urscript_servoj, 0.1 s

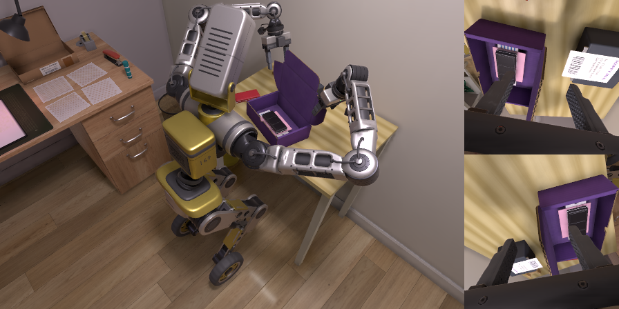R joints 130 63 -102 109 -54 88 -26, 381 -210 193, 8 37 -93, -97 24 1, 69. L joints 127 31 -111 82 -40 84 -59, 455 93 194, -10 -36 -93, 97 -25 -1, 70. Torso joints 244. Base. Camera -395 -630 940, 40 49 -77, 77 -64 -1
servoj([2.2774, 1.0956, -1.7741, 1.9035, -0.9370, 1.5291, -0.4553]) # right
rq_move(95) # right
servoj([2.2209, 0.5461, -1.9331, 1.4226, -0.7006, 1.4660, -1.0228]) # left
rq_move(94) # left
set_torso([0.244])
set_base([0.000, 0.000, 0.0000])

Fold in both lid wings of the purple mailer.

servoj([2.2691, 1.0544, -1.7887, 1.8532, -0.9337, 1.5194, -0.4881]) # right
servoj([2.2085, 0.5372, -1.9340, 1.3767, -0.7045, 1.4840, -1.0440]) # left
set_torso([0.243])
set_base([-0.009, 0.000, -0.0143])
